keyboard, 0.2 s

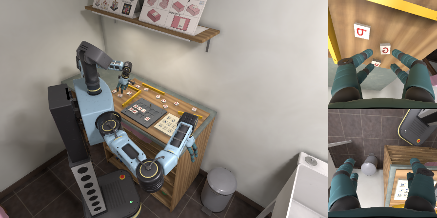R 142 804 630, 0 100 0, -83 0 55, 112, tips 19 -66 131, 19 66 131, -19 66 131, -19 -66 131. L -297 885 1298, -29 95 8, -30 -1 -95, 38, tips 19 27 131, 19 -27 132, -19 -27 131, -19 27 131. Base. Camera 967, 3 64 77, 100 -5 0

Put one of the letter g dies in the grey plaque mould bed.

L> a18 f5 q1 x1
